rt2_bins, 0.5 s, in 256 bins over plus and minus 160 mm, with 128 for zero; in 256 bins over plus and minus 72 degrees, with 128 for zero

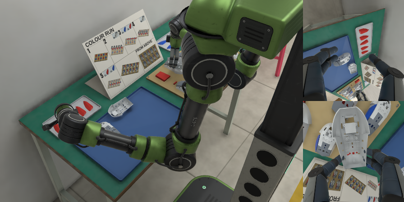R 513 -260 112, -3 17 -98, -60 78 16, 47, tips 0 -31 144, 12 33 146, -12 32 146. L 530 371 182, 43 -25 -87, 83 -27 49, 75, tips 0 47 145, 12 -46 147, -12 -46 146. Base. Camera -189 753 1050, 45 -55 -70, -77 -64 0

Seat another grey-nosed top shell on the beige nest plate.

0 130 136 129 132 129 128 191 128 127 128 128 128 128 128 129 127 126 120 128 125 124 123 107 128 127 128 128 129 128 128 129 128 128 128 128
